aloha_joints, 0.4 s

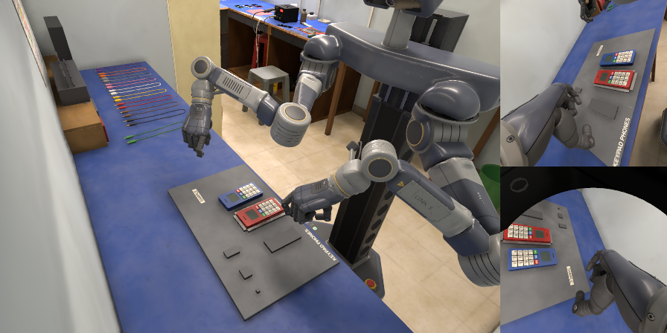R joints -32 83 75 95 -46 -115 -98, 505 -204 143, 0 0 -100, 64 77 0, 28, tips 16 17 107, 16 77 107, 7 43 74, -10 40 66, -22 39 59. L joints 62 66 -71 125 70 -83 14, 402 149 122, 0 0 -100, -77 64 0, 28, tips 16 -17 107, 16 -77 108, 6 -44 74, -10 -40 66, -21 -39 60. Torso joints 472. Base. Camera 805 496 673, -44 -66 -61, -85 53 4
[1.088, 1.145, -1.235, 2.174, 1.213, -1.443, 0.237, 0.29, 0.016, -0.017, 0.107, 0.016, -0.077, 0.108, 0.006, -0.044, 0.074, -0.010, -0.040, 0.066, -0.021, -0.039, 0.060, -0.552, 1.452, 1.318, 1.661, -0.805, -2.010, -1.714, 0.29, 0.016, 0.017, 0.107, 0.016, 0.077, 0.107, 0.007, 0.043, 0.074, -0.010, 0.040, 0.066, -0.022, 0.039, 0.059, 0.472, 0.000, 0.000, 0.000]

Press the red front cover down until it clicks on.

[0.980, 1.113, -1.285, 2.079, 1.234, -1.374, 0.061, 0.29, 0.016, -0.017, 0.106, 0.015, -0.077, 0.107, 0.006, -0.044, 0.074, -0.010, -0.041, 0.066, -0.021, -0.039, 0.059, -0.551, 1.451, 1.318, 1.659, -0.804, -2.009, -1.714, 0.30, 0.016, 0.017, 0.107, 0.016, 0.077, 0.107, 0.007, 0.044, 0.073, -0.010, 0.040, 0.066, -0.021, 0.039, 0.059, 0.472, 0.000, 0.000, 0.000]
